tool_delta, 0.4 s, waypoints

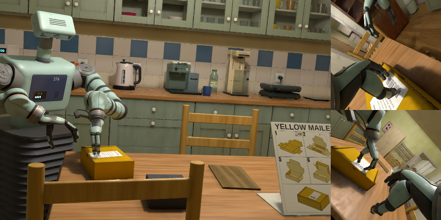R -320 321 1309, 33 94 9, 91 -34 24, 64, tips 13 1 105, 18 78 106, 3 78 105. L -234 375 1443, 10 100 0, -21 2 98, 33, tips 13 -17 105, 18 -62 105, 3 -62 105. Base. Camera 460, 1 14 99, 100 -8 0

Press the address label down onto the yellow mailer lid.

R501500500500500500499t500501500i500500500m500500500 L501501510500500500501t500501500i500498500m500498500 B500500500
